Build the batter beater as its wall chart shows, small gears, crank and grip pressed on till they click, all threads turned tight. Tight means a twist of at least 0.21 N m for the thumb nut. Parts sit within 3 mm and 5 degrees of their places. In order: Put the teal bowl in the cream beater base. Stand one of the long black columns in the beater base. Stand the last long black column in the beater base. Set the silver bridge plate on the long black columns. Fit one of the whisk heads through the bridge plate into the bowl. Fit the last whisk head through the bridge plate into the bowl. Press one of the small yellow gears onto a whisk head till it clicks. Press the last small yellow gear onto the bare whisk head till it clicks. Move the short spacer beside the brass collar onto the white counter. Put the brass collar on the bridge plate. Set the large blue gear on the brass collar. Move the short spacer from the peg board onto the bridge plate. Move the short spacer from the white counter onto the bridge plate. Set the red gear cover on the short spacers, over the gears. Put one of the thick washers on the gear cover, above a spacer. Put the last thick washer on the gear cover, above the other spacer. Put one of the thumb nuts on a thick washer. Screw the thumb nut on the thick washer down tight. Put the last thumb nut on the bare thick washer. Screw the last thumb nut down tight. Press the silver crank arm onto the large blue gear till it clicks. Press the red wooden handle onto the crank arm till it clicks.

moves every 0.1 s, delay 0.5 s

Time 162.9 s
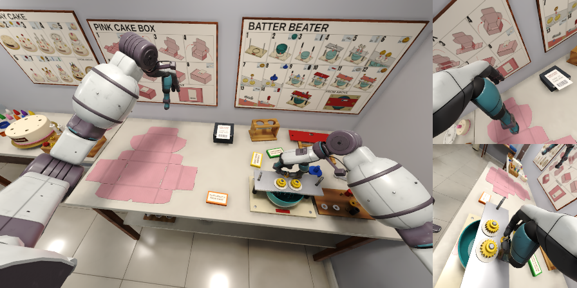C548 R578663343500600500407500537005t524538634i527573636m509555581e642629235 L455607412500600500487500401119t521513652i530370654m506370654e388611309

Rt500494500i499509499m500500507
Rt500493501i499509499m500500508
Rt500496500i499505500m500500506
Rt500500499i499502500m500500504
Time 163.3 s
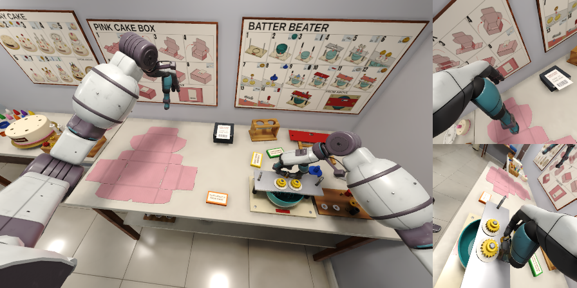C548 R578663343500600500407500537006t524537634i527574636m509555581e642629235 L455607412500600500487500401119t521513652i530370654m506370654e388611309

hold
Rm500500501
Rm500500501
hold
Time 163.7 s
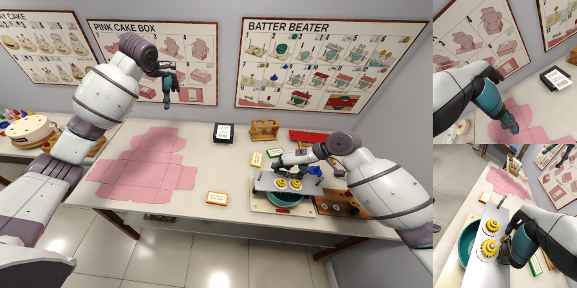C548 R578663343500600500407500537018t524531634i526584635m509554590e642629235 L455607412500600500487500401119t521513652i530370654m506370654e388611309

hold
R500493500
R500485500
R500481500
R499484500
R499488500
R500492500
